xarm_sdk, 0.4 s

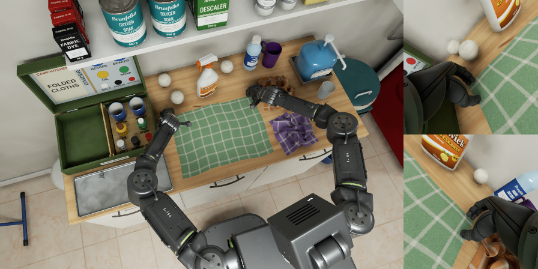R 679 -193 919, 0 -1 -100, 100 9 0, 32, tips 13 17 105, 20 62 105, 6 62 105, -8 34 56, -18 33 50. L 677 194 918, 0 0 -100, -100 8 0, 32, tips 13 -17 104, 20 -62 105, 6 -62 105, -8 -34 56, -17 -33 50. Base. Camera 138 225 2077, 35 -11 -93, -29 -96 1
right.set_servo_cartesian([678.8, -193.2, 919.2, -179.9, 0.3, 95.4])
right.set_gripper_position(341)
right.move_thumb(12.9, 16.7, 104.7)
right.move_index(19.9, 61.7, 105.5)
right.move_middle(5.6, 61.6, 105.4)
right.move_ring(-8.2, 33.6, 55.7)
right.move_little(-18.0, 33.2, 50.0)
left.set_servo_cartesian([676.9, 194.2, 918.3, 179.9, -0.1, -94.7])
left.set_gripper_position(339)
left.move_thumb(12.7, -16.9, 104.3)
left.move_index(19.9, -61.7, 105.1)
left.move_middle(5.6, -61.7, 104.9)
left.move_ring(-8.0, -33.5, 55.8)
left.move_little(-17.5, -32.7, 50.3)
base.move(0.0, 0.0, 0.0)

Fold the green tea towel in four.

right.set_servo_cartesian([679.1, -193.6, 913.3, -179.8, 0.3, 95.4])
right.set_gripper_position(345)
right.move_thumb(12.9, 16.2, 104.5)
right.move_index(20.0, 61.9, 105.5)
right.move_middle(5.5, 61.4, 105.3)
right.move_ring(-8.7, 33.7, 55.6)
right.move_little(-17.6, 33.0, 49.4)
left.set_servo_cartesian([677.3, 193.8, 913.5, 179.8, -0.1, -94.7])
left.set_gripper_position(345)
left.move_thumb(12.8, -16.7, 104.4)
left.move_index(19.9, -62.4, 105.3)
left.move_middle(5.6, -61.9, 104.9)
left.move_ring(-8.5, -33.5, 55.6)
left.move_little(-17.3, -32.8, 50.4)
base.move(0.0, 0.2, 0.0)
